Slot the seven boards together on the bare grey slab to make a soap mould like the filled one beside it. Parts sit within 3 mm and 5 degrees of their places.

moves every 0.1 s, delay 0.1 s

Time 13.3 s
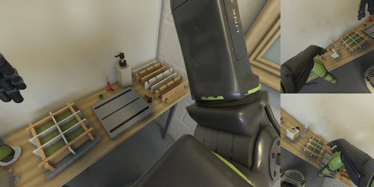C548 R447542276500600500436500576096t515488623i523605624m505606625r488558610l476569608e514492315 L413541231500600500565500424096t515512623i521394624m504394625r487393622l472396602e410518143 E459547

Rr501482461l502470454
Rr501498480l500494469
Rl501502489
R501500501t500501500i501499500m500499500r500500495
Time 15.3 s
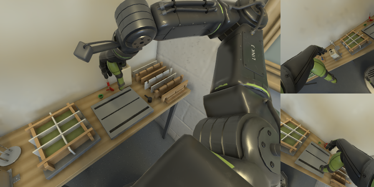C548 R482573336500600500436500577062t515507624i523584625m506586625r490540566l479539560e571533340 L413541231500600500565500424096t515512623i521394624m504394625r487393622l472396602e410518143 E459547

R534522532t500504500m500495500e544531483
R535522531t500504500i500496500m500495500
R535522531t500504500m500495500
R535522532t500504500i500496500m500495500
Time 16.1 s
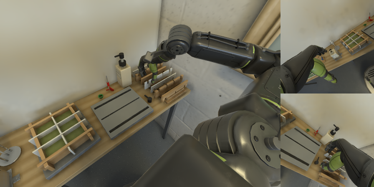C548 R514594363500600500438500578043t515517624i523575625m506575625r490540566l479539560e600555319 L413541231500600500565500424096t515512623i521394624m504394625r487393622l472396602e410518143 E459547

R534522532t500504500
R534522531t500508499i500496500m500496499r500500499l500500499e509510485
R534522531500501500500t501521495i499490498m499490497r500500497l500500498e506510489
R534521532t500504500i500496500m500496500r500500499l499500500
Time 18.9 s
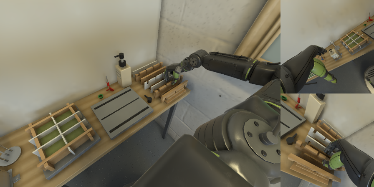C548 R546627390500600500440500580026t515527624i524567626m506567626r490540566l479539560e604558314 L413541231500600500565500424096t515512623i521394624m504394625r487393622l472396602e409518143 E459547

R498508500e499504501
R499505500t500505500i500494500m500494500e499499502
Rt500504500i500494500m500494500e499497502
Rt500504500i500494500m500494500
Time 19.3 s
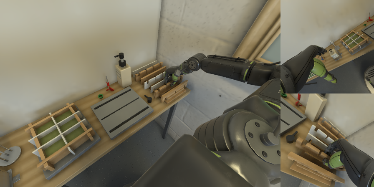C548 R546630390500600500439500580013t515532624i524560626m506560626r490540566l479539560e603558314 L413541231500600500565500424096t515512623i521394624m504394625r487393622l472396602e410518143 E459547

Rt500504500i500494500m500494500
Rt500499500i500493499
Rt501504499i499497499m500498499
Rt501510497i499497498m500497497r500500498l500500498
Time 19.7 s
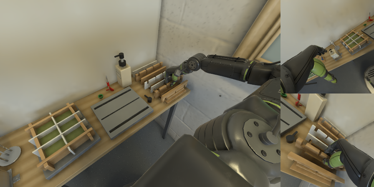C548 R546630390500600500439500580009t515531625i524555626m506556626r490540566l479539560e603558314 L413541231500600500565500424096t515512623i521394624m504394625r487393622l472396602e410518143 E459547

Rt502515495i499497498m500496497r500500497
R499496500t501513496i499495498l501500497
R499491500i499494498m499494498r500500497
R499481500i498493498r500500497l501501498
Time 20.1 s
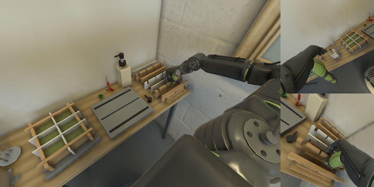C548 R546628390500600500440500580007t515534624i524557626m506557625r490540563l479539557e603558314 L413541231500600499565500424096t515512623i521394624m504394625r487393622l472396602e410518143 E459547

R499472499l500500498
R498465498m500494497r500500497l500500498
R497462497e502504496
R489468491499500499500r500501497l500501498e501503498
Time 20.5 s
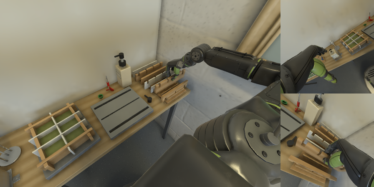C548 R545615390500600500440500580007t515534624i523556626m506556626r490540560l479540554e605559311 L413541231500600499565500424096t515512623i521394624m504394625r487393622l472396602e410518143 E459547

R480478483497500498500e498500503
R470490475496500497500
R463497470496500496500r499501498l500501498
R460501467496500496500
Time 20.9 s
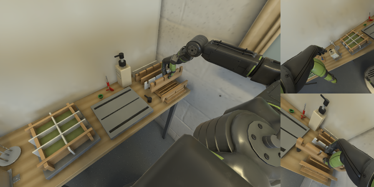C548 R533609380504600495440506580007t515534624i523556626m506556625r490541557l478541553e603558314 L413541231500600499565500424096t515512623i521394624m504394625r487393622l472396602e410518143 E459547

R461502466495500496500
R461502466495500496500r500502499
R461502467495500497500
R461501467495500497500
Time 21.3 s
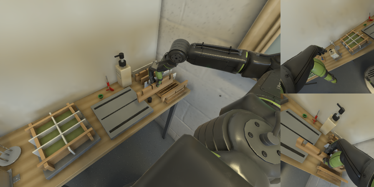C548 R517610365509599489440515579007t515534624i523556626m506556625r490543556l478542551e597554322 L413541231500600499565500424096t515512623i521394624m504394625r487393622l472396602e410518143 E459547

R460501467496500496500
R460502466496499496500e466486528
R461502466495499497500e462485528
R463502468495500497500e460485526
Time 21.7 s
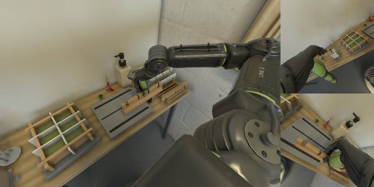C548 R500611350515597482441523577007t515534624i523556626m506556625r490543556l478541551e583548335 L413541231500600499565500424096t515512623i521394624m504394625r487393622l472396602e410518143 E459547

R466505470495500497500
R474511478497500498500
R483517486498500499500
R492521493
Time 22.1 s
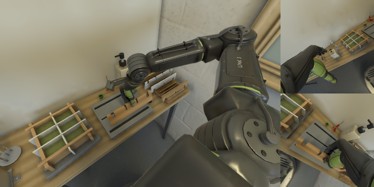C548 R488616340519596478442529576007t515534624i523556626m506556625r490543556l478541551e568546343 L413541231500600499565500424096t515512623i521394624m504394625r487393622l472396602e410518143 E459547

R498521498
R500515500
R500508500
R500503500
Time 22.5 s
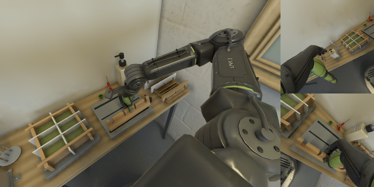C548 R487623340518596477442529576007t515534624i523556626m506556625r490543556l478541551e566548344 L413541231500600499565500424096t515512623i521394624m504394625r487393622l472396602e410518143 E459547

hold
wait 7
R501499500
hold
hold
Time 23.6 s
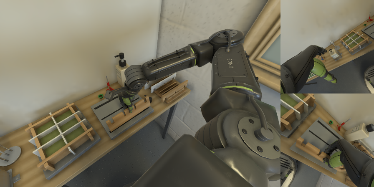C548 R488623340518596477442529576007t515534624i523556626m506556625r490543556l478541551e566549344 L413541231500600500565500424096t515512623i521394624m504394625r487393622l472396602e410518143 E459547

hold
R499502500501501501500
R499505501501501503500
R499506501
R500505500
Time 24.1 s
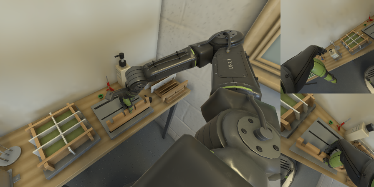C548 R487625340516596478441527576007t515534624i523556626m506556625r490543556l478541551e567550344 L413541231500600500565500424096t515512623i521394624m504394625r487393622l472396602e410518143 E459547

R500504500
R500503500
R500503500
R500503500
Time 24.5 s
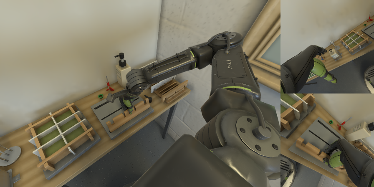C548 R487627340516596478441527576007t515534624i523556626m506556625r490543556l478541551e567551344 L413541231500600500565500424096t515512623i521394624m504394625r487393622l472396602e410518143 E459547

R499501501
R498500501t500511497
R498501501500500501500
R498500501
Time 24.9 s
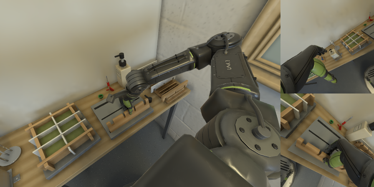C548 R487628340515596478441527576007t515534624i523556626m506556625r490543556l478541551e566551344 L413541231500600500565500424096t515512623i521394624m504394625r487393622l472396602e410518143 E459547

R500499499503500502500
R501499496506500504500e506500499
R504500494509500507500e510501496
R506500493511500509500e514506495
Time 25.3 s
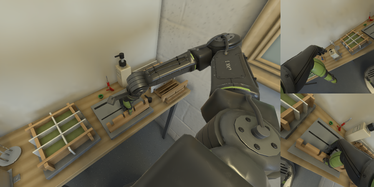C548 R487629340511598484440519578007t514534624i523556626m506556625r490543556l478541551e568552343 L413541231500600499565500424096t515512623i521394624m504394625r487393622l472396602e410518143 E459547

R507501493512500510500
R507500493511500510500
R504500496507500506500
R501500499
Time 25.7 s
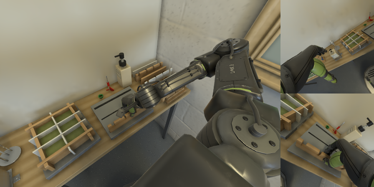C548 R489629337497600501439498579007t515533624i523556626m506556625r490543556l478541551e574555341 L413541231500600500565500424096t515512623i521394624m504394625r487393622l472396602e410518143 E459547

hold
hold
hold
hold
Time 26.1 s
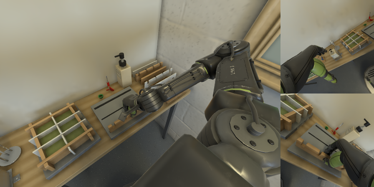C548 R489629337497600502439497579009t514533624i524556626m506557626r490543556l478541551e574555341 L413541231500600500565500424096t515512623i521394624m504394625r487393622l472396602e410518143 E459547

Rt500506498i500497499m500498499
Rt499500500i500499500m500499500
Rt500498500i500502500m500502500
Rt500496500i500504500m500504500
Rt500491500i501513500m500511500r500499502l500499501
Rt501493500i500511500r500496504l500499504
Rt501497500i500507500r500499505l500499503
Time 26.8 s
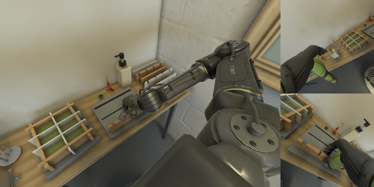C548 R489629337497600502439497579026t514525625i524567626m506566626r490542558l478541553e574555341 L413541231500600500565500424096t515512623i521394624m504394625r487393622l472396602e410518143 E459547

Rm500502500r500499503l501499505
Rt500502500i500499500r500501504l500500503
Rt500501500l500500503
Rr500501503l500500502
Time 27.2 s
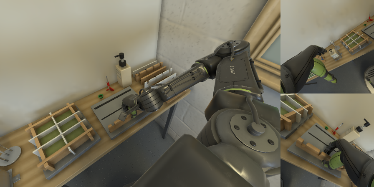C548 R489629337497600502439497579026t515526624i524568626m506568626r490541563l478540557e574555341 L413541231500600500565500424096t515512623i521394624m504394625r487393622l472396602e410518143 E459547

Rr500500502
hold
Rr500499501l501500501
Rr500499501
R500497500l501499501
R500493500r500499501
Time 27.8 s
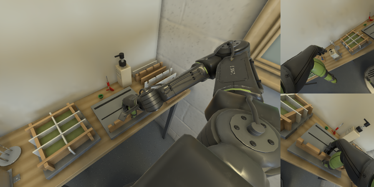C548 R489629337497600502439497579026t515526624i524567626m506568626r490540565l479540559e574555341 L413541231500600500565500424096t515512623i521394624m504394625r487393622l472396602e410518143 E459547

R500485500r500500501
R501477500
R502473504
R504475512
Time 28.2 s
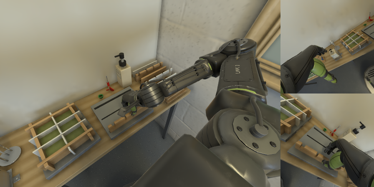C548 R489620338497600502439497579026t515526624i524567626m506568626r490540566l479539560e577553339 L413541231500600500565500424096t515512623i521394624m504394625r487393622l472396602e410518143 E459547

R507482523500500499500
R510491535
R513496544
R515498547
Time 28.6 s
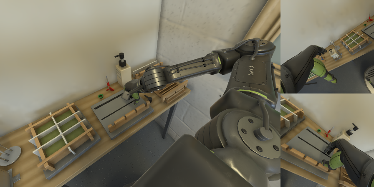C548 R494615352498600501439497579026t515526624i524567626m506568626r490540566l479539560e585552334 L413541231500600500565500424096t515512623i521394624m504394625r487393622l472396602e410518143 E459547

R515499548500500500500
R514500548
R514500547500500499500
R515499547
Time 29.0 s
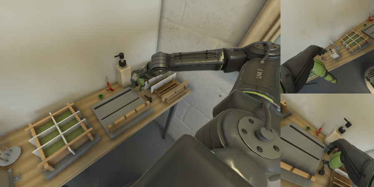C548 R501615373498600501439498579026t515526624i524567626m506568626r490540566l479539560e588552331 L413541231500600500565500424096t515512623i521394624m504394625r487393622l472396602e410518143 E459547

R514499547
R514499548500501499500e492494507 Le500500500
R514499548
R514498548500500500500
